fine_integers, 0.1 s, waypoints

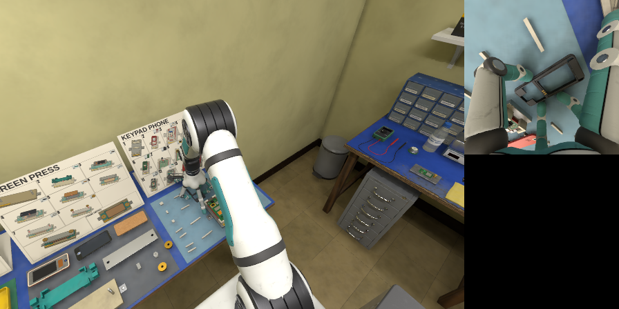R 616 -112 5, 0 0 -100, 8 -100 0, 56, tips 0 -36 137, 113 -36 129, 21 29 138, -21 29 138, -111 -36 131. Base. Camera 8 137 850, 58 -43 -69, -60 -80 0
61602,-11244,546,-31379,-1271,-31,5608,0,-3619,13742,11276,-3640,12920,2116,2912,13777,-2125,2898,13770,-11141,-3617,13057,0,0,0

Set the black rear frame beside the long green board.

61593,-11290,326,-31343,-1124,-18,4982,0,-3219,13292,11328,-3691,12858,1866,2612,13327,-1875,2598,13320,-11323,-3673,12947,-13,-12,-1
